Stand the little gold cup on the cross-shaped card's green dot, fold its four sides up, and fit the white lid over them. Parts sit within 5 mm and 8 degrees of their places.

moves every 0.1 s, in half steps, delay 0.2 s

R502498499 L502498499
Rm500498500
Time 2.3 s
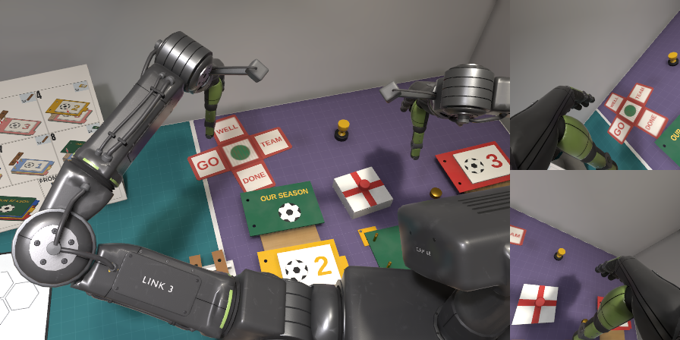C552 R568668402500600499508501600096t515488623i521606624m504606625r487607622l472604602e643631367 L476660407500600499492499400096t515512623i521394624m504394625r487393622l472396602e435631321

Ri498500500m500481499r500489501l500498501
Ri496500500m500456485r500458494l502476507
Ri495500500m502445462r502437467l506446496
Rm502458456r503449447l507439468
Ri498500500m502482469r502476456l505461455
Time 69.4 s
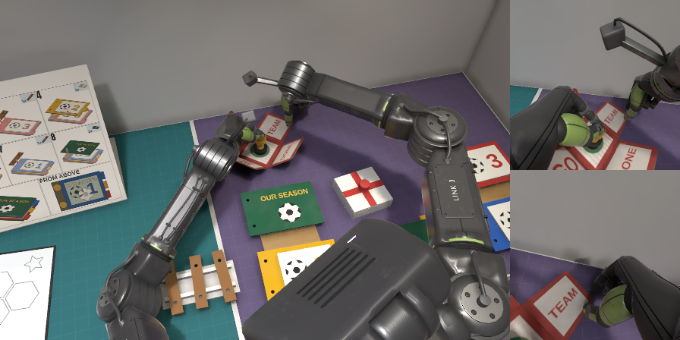C552 R516717457498600493519507598012t515528624i516565625m506544574r490540566l479539560e577662392 L499708434566566536547501412000t518457624i517449625m507455563r490457556l478458551e441701331

R493502488
R493502488
R495502488
R496504491
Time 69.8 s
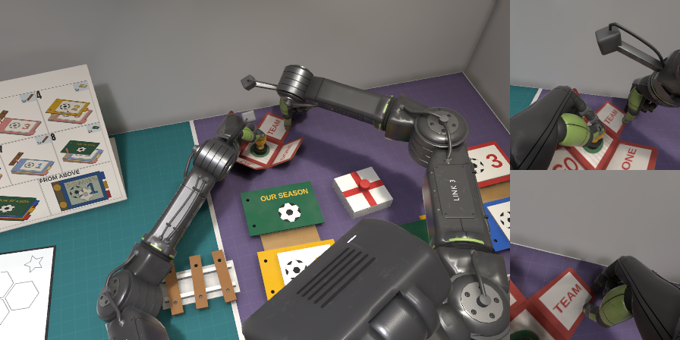C552 R515718455498600493519507598012t515528624i516565625m506544574r490540566l479539560e577663392 L499708434566566536547501412000t518457624i517449625m507455563r490457556l478458551e441701331

R498502493
hold
Ri500497500
hold
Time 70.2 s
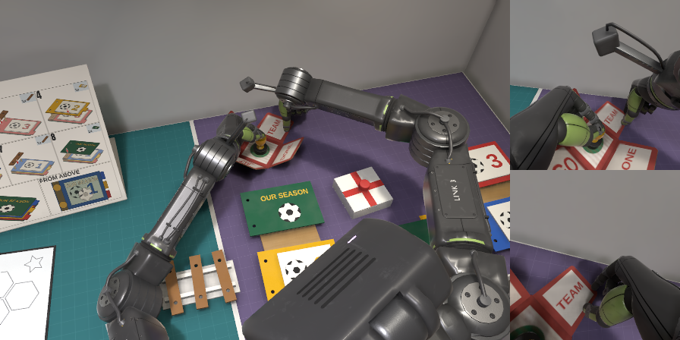C552 R515718454498600494519507598013t515528624i515568626m506544574r490540566l479539560e577663392 L499708434566566536547501412000t518457624i517449625m507455563r490457556l478458551e441701332

Ri500496500
hold
R497504495i500495499
R496504493
R496502493i500494499
R496502493
Ri501492498
Ri501491498
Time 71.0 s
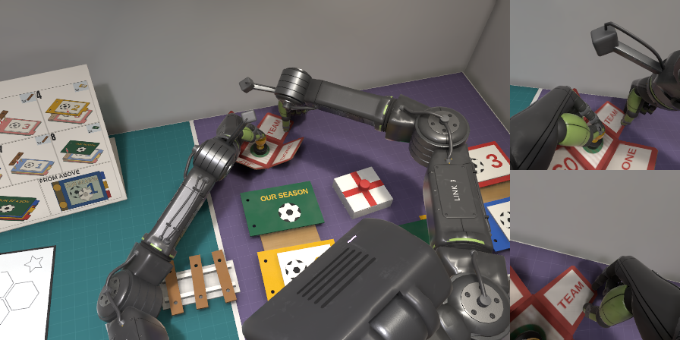C552 R514718453498600494519506598013t515528624i514569626m506543574r490540566l479539560e577662392 L499708434566566536547501412000t518457624i517449625m507455563r490457556l478458551e441701331

Ri501490498
hold
Ri502489497
R499496498500500500500i502488497
R497492497
R495484495498500501500i501488497
R494474492i501488497
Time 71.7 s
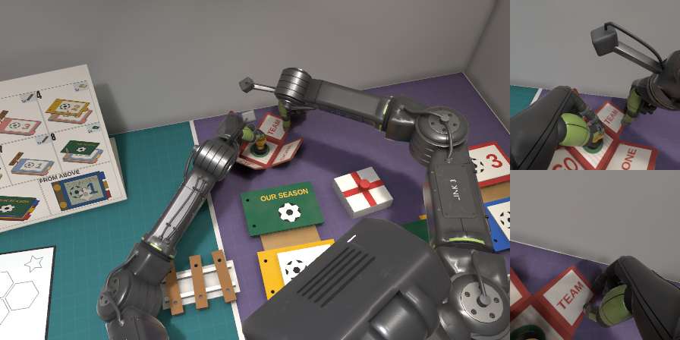C552 R515717454498600494520506598013t515528624i515568626m506544574r490540566l479539560e577662392 L499708434566566536547501412000t518457624i517449625m507455563r490457556l478458551e441701331

R492466492493498502500
R492462490486498505500i502487497
R491462487483498508500
R489464485483498508500
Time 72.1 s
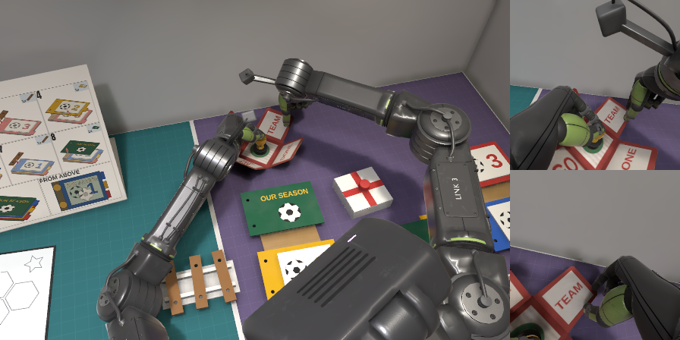C552 R514712453497600491520510598013t515528624i515568626m506544574r490540566l479539560e577660392 L499708434566566536547501412000t518457624i517449625m507455563r490457556l478458551e441701331

R490470483484498506500i502487497
R490478481489500503500
R494488490
R504500509i501492497
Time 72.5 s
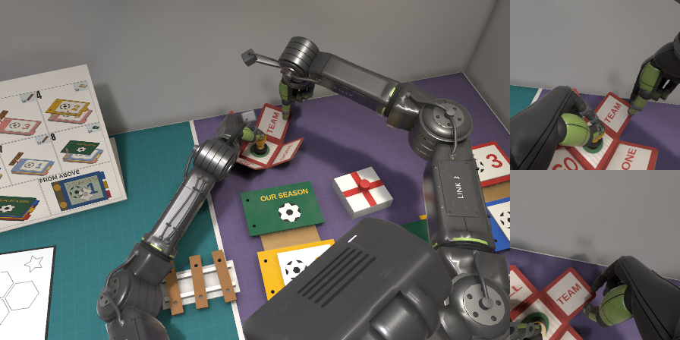C552 R513704451492598481519520596011t515528624i515564625m506543574r490540566l479539560e576657392 L499708434566566536547501412000t518457624i517449625m507455563r490457556l478458551e441701331

R509514521500498500500
R511522521507500498500i500503500
R510526519504500499500i499509503
R508528517493500504500i499510503
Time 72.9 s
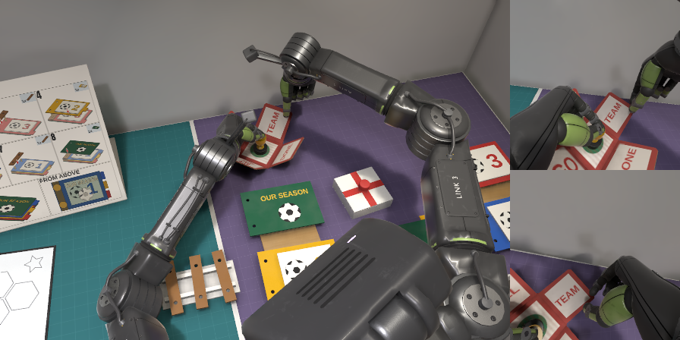C552 R514705453492598481518521596006t515528624i517555622m506543574r490540566l479539560e575657392 L499708434566566536547501412000t518457624i517449625m507455563r490457556l478458551e441701331

R506526516483500508500i499507502
R506524516479500509500
R505524512483500508500
R501522502
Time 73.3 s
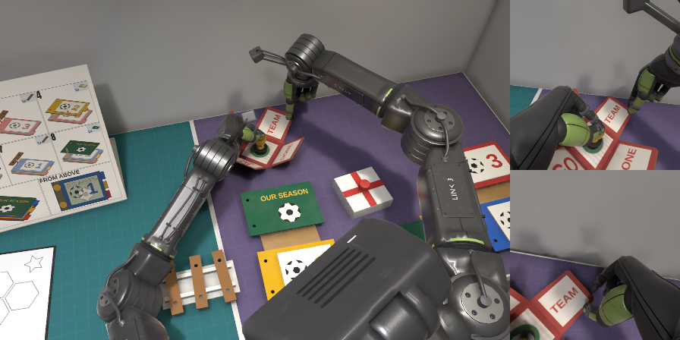C552 R516711457489596474517528594011t515528624i516564625m506544574r490540566l479539560e574661392 L499708434566566536547501412000t518457624i517449625m507455563r490457556l478458551e441701331

R499516498
hold
hold
hold
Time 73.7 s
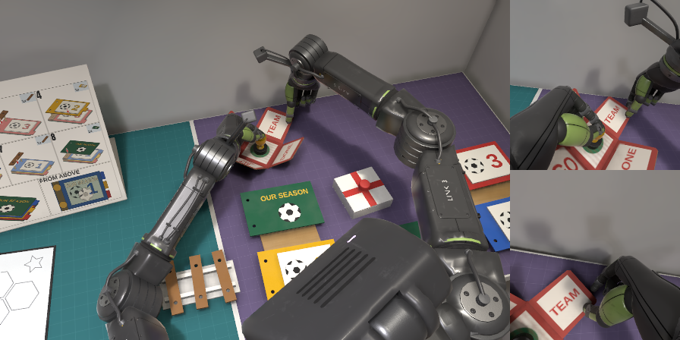C552 R516715457486594469516534593011t515528624i516565625m506544574r490540566l479539560e571664393 L499708434566566536547501412000t518457624i517449625m507455563r490457556l478458551e441701331

R496492491
R494486484500500498500
R492474483
R490466483
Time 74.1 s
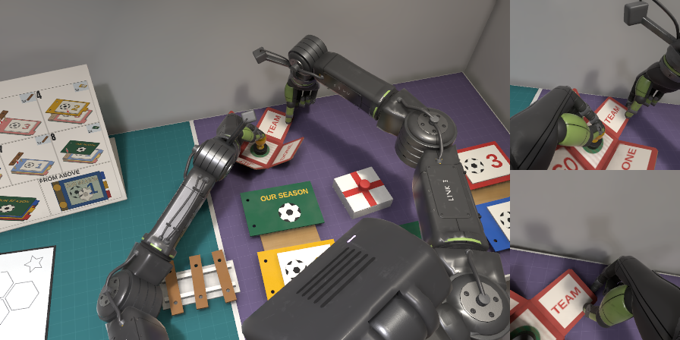C552 R515715456486594469517533593011t515528624i516565625m506544574r490540566l479539560e572663393 L499708434566566536547501412000t518457624i517449625m507455563r490457556l478458551e441701331

R487462478
R486462474
R485466469
R482472464
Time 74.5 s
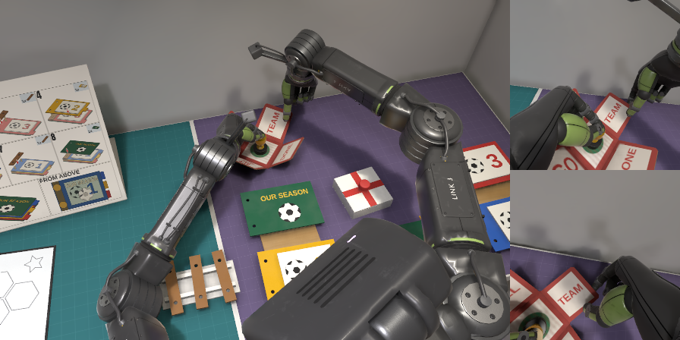C552 R513707452487594469517533593011t515528624i516565625m506544574r490540566l479539560e573660392 L499708434566566536547501412000t518457624i517449625m507455563r490457556l478458551e441701331

R479478460500500498500
R479486460
R479492460502498500500i499501500
R482498464
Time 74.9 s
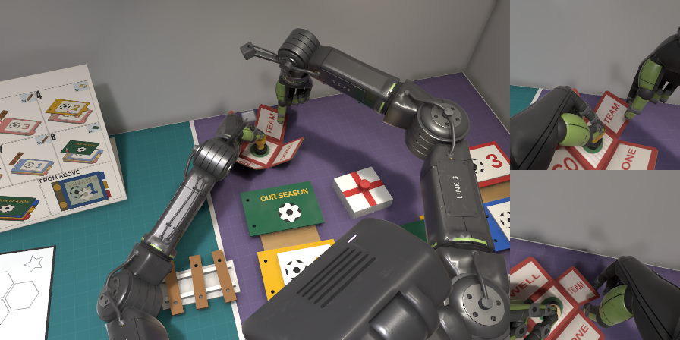C552 R509702444488594470517532593011t515528624i516565625m506544574r490540566l479539560e575657392 L499708434566566536547501412000t518457624i517449625m507455563r490457556l478458551e441701331

R485504469500500500500
R488506476
hold
R500500500
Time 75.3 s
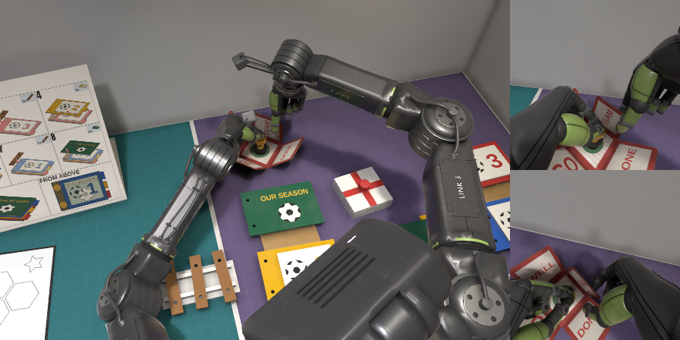C552 R506702437487595470517531593012t515528624i515566625m506544574r490540566l479539560e576657392 L499708434566566536547501412000t518457624i517449625m507455563r490457556l478458551e441701331

R510494519
R519488538
R524486550
R527488554498500500500
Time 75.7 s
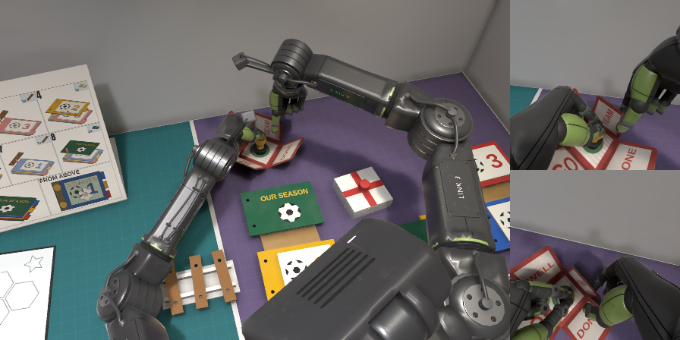C552 R507702439487595470517532593012t515528624i515566625m506544574r490540566l479539560e576657392 L499708434566566536547501412000t518457624i517449625m507455563r490457556l478458551e441701332

R520478542
R511466523
R505464514
R504472509
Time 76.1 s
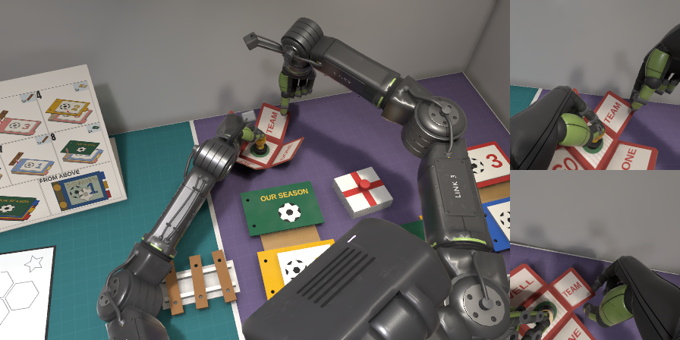C552 R512698449487594469517533593012t515528624i515566625m506544574r490540566l479539560e573656392 L499708434566566536547501412000t518457624i517449625m507455563r490457556l478458551e441701331

R503484505
hold
hold
hold
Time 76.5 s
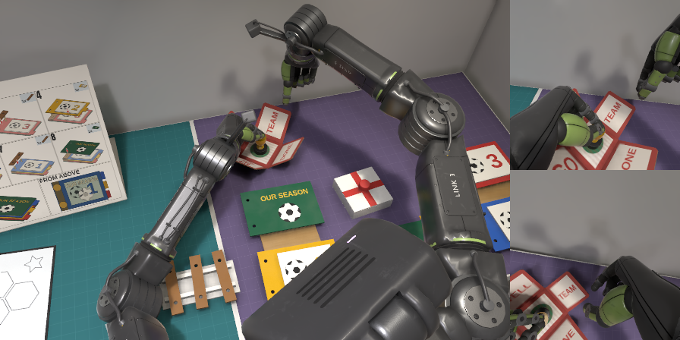C552 R513694451487594469517533593012t515528624i515566625m506544574r490540566l479539560e571653391 L499708434566566536547501412000t518457624i517449625m507455563r490457556l478458551e441701331

hold
L499492498498500501500t501475487i505526486m500500501
L499482498t499490495i502510495m500501505r500500503l501502502
L499468498t498509500i499493500m500501506r500503505l501502506
R499494496 L499456496t499516501i498484501m500502508r500502505l501502507
L501446496i498488500m499501507
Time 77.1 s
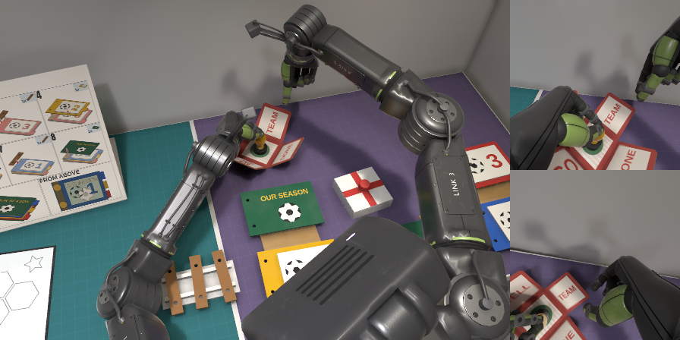C552 R513694452488594469517533593012t515528624i515566625m506544574r490540566l479539560e571653391 L499706434566567535547500412000t516457623i517447625m507456566r490458558l478460553e441700332

L500448498m500500502r500500502
L500468498m500500502r500500502l500500502
Lr500500502
L499498498r500500502
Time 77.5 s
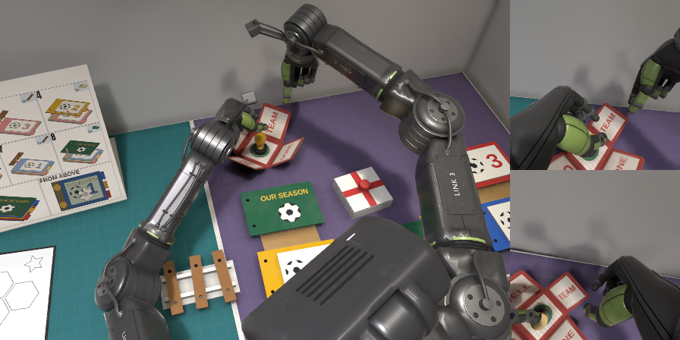C552 R513694451487594469517533593012t515528624i515566625m506544574r490540566l479539560e571653391 L499696434565567535547501412011t515472625i515435625m506456572r490460563l479461558e441695334

Lr500500502
hold
R499488496e498492500 L499488498e498486501
R499470496e498476500 L499472498e498468501
R500454498e498460500 L499454498e500456502
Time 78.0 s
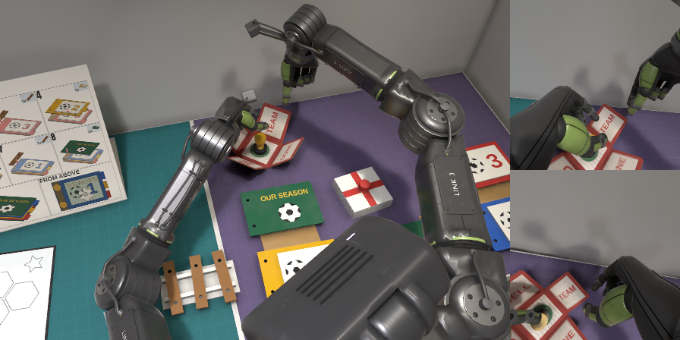C552 R513694451488594469517533593012t515528624i515566625m506544574r490540566l479539560e571653391 L499695434566567535547500412012t515472625i515435625m507457574r490460566l478461560e441694334

R500448498e496456499 L499448496e503454503
R499448498e496454499 L499446496e503454503
R499452498e496456499 L500452498e501454502
R499464498e500464502 L500464498e502462500
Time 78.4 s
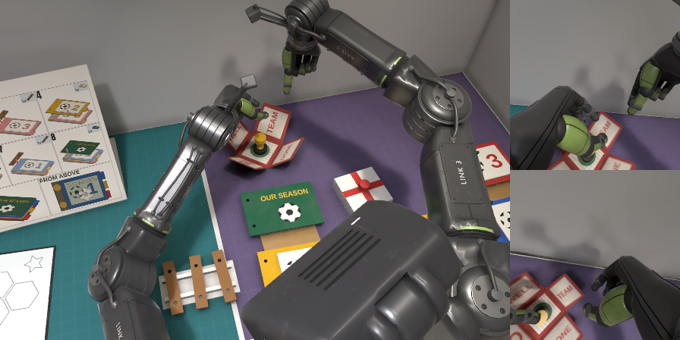C552 R513684451487594469517533593012t515528624i515566625m506544574r490540566l479539560e571645391 L499685434565567535547500412012t515473625i515435625m507457574r490460566l478461560e440686335

R499480496e500480502 Le500478498
Re500496500 L499496496
hold
hold
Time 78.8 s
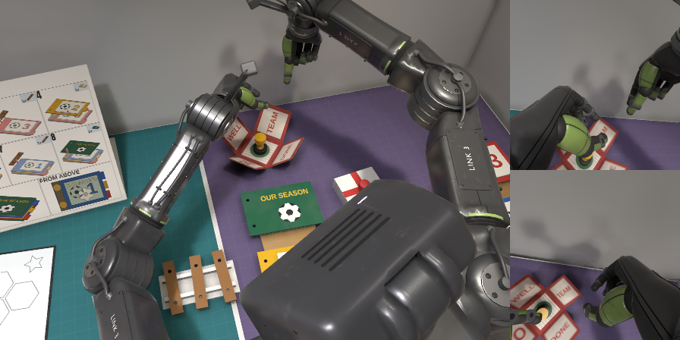C552 R513678451487594469517533593012t515528624i515566625m506544574r490540566l479539560e571637391 L499680434565567535547500412012t515473625i515435625m507457574r490460566l478461560e441678334

L499494498
hold
Rt500497501i500504501m500500503
R499498498t499486502i500513502m500502516r500499509l500499503
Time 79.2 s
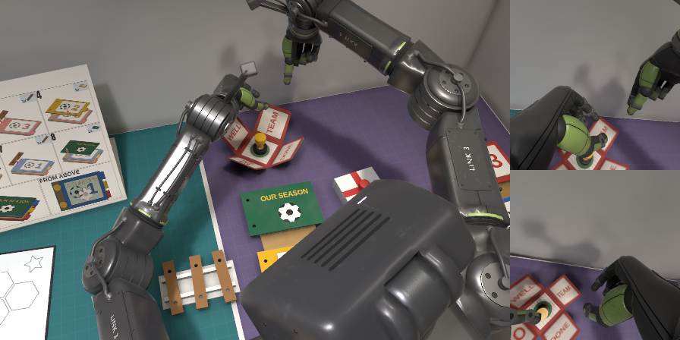C552 R513678451487594469517533593012t515528624i515566625m506544574r490540566l479539560e572638391 L499680434565567535547500412012t515473625i515435625m507457574r490460566l478461560e440678334

Rt500473501i503529501m498521539r498507535l501497519
Rt500467498i505532498m498544546r496537553l498516542
Rt501473497i505522498m498554533r496562544l493552543
Rt500484497i504513497m500543512r497553521l490564523
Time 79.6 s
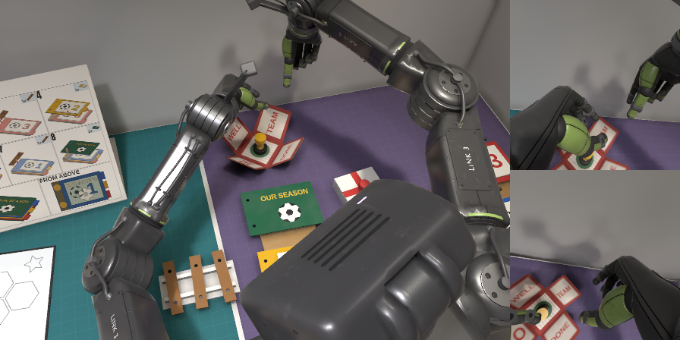C552 R513678451487594469517533593045t515509626i516587627m505552604r490540589l480536572e571638391 L499680434565567535547500412012t515473625i515435625m507457574r490460566l478461560e440678334

Rm500523501r502529504l495544502
Rm500510499r501514498l500519494
Rl501508496
hold
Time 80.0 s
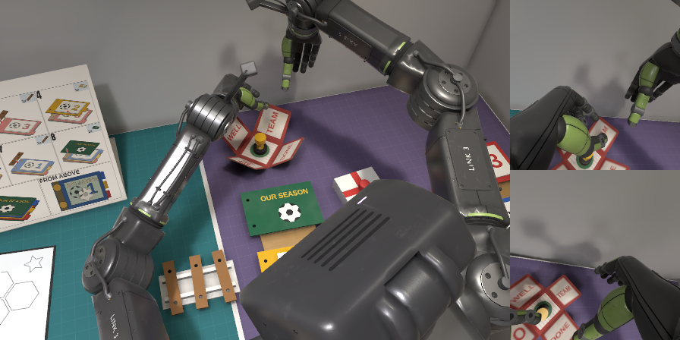C552 R513678451487594469517533593096t515489623i521602625m504603626r486598623l471597606e571638391 L499680434565567535547500412012t515473625i515435625m507457574r490460566l478461560e440678334

Lt500502500i500496501m500500502
Lt499512502i500485503m499499514r500502508l501501501
Lt499526501i500473501m498483537r499498529l502504516
Lt500531499i505468498m496452547r497469552l498486541
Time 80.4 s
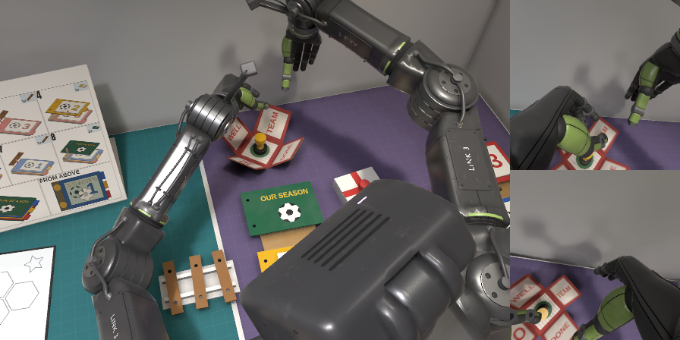C552 R513678451487594469517533593096t515488623i521601626m504606625r487606621l472604602e571638391 L499680434566567535547500412014t515474625i515432626m507457575r490460566l478461560e440678334

Lt501528497i504477497m498441535r498443547l493451545
Li505486498m500453514r499443526l492437526
Lt500508498i502494498m501480500r500465504l494453503
Lm501493499r500484498l500480495
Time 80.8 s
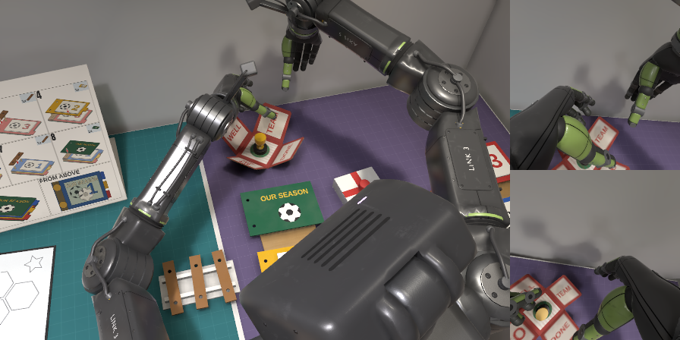C552 R513678451487594469517533593096t515488623i521601626m504606625r487606621l472604602e571638391 L499680434566567535547500412090t515508624i519398625m503407626r488421622l475433608e440678334

Lr500490498l500491496
hold
Ll500496498
R503498495t500510502i500497500m500494500r500494500l500496502 Lt500491501i500503500m500506500r500506500l500504502
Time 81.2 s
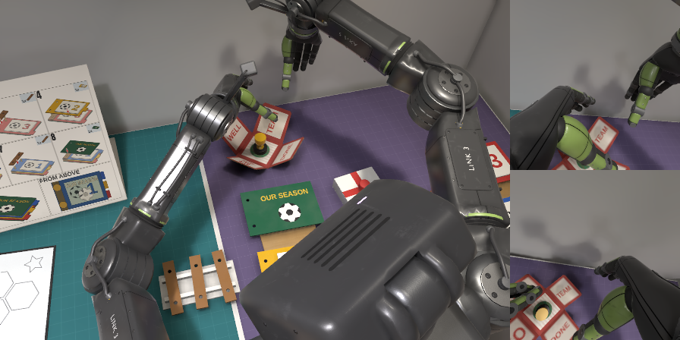C552 R513678451487594469517533593096t515488623i521601626m504606625r487606621l472604602e571638391 L499680434566567535547500412096t515512623i521398625m504394625r488395622l472398604e440678334

R516498479503494503500t500517502i500491500m500488500r500488500l501491505 Li500508500m500512500r500512500l500504502
R531500460507488504500t500515501m500488500r500488500 Lt500492501l500507504
R548504442511484505500t500511500i500495499m500488500r500488500 Lt500496500i501501498m500505500r500505500l500501500
R558506426513480505500t500509499i500493499m500488500r500488500l500492503 Li501497499r500502500l500501501
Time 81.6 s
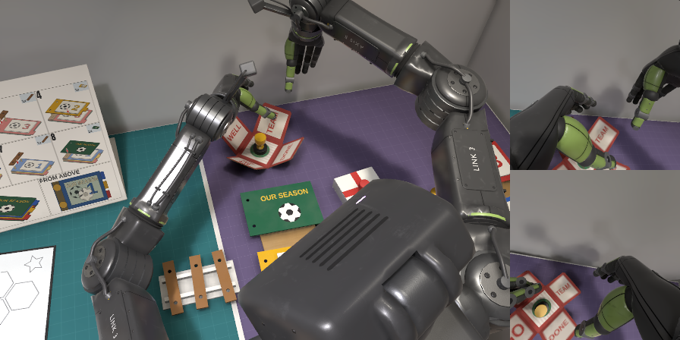C552 R515678449487595470514531594081t515500625i521594627m504598625r487598621l472598605e575638391 L499680434566567535547500412085t515504624i520405627m504403625r488402622l472401605e440678334

R563504421513478505500t500510500i500490500m500488500r500488500l500491503 Li500499500l500501501
R562504419513476505500t500505500i500490500m500490500r500495500l500490502 Li500501500
R562506421515476506500t500504500i500496500m500495500r500495500
R563506421513476505500t500502500i500496500m500497500l500496500
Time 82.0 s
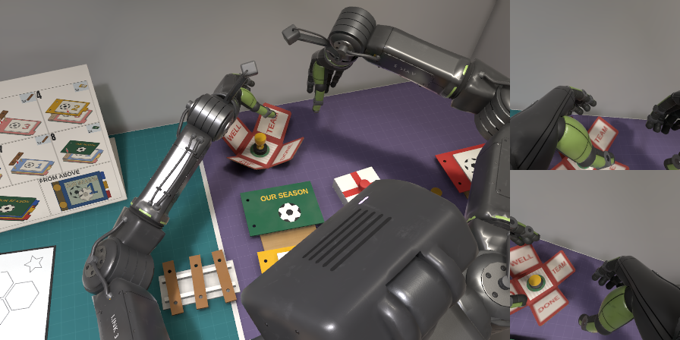C552 R528680434487597478498522598057t515512624i521584626m504583625r487583621l472588609e600641386 L499680434566567535547500412081t515501624i521404625m504405625r488405621l472403606e440678334

R563506421513476505500t500503500i500499500m500499500l500497500
R563508423513476505500t500501500i500497500
R561508425515476506500t500503500m500498500
R555512431515476506500t500499500m500499500
